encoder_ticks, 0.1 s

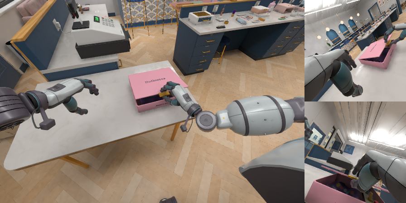R joints 67 78 -90 136 -59 -56 131, 570 -235 146, 75 31 -58, 62 -2 79, 18, tips 21 39 153, 29 77 154, 6 77 155. L joints 107 70 -94 138 41 -41 51, 579 124 226, 24 -20 -95, -75 59 -31, 70, tips 21 -13 153, 30 -103 154, 6 -103 154. Torso joints 468. Base. Head -20 52. Camera 193 -26 621, 58 -21 -79, -34 -94 0
2810,2941,1029,3592,1373,1406,3536,18,21,39,153,29,77,154,6,77,155,3267,2844,984,3620,2519,1582,2623,70,21,-13,153,30,-103,154,6,-103,154,468,0,0,2048,1820,2639

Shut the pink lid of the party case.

2785,2924,1022,3566,1314,1383,3559,17,21,40,153,29,77,154,6,77,155,3267,2844,984,3620,2519,1582,2623,70,22,-13,153,30,-103,154,6,-103,154,468,0,0,2048,1822,2639
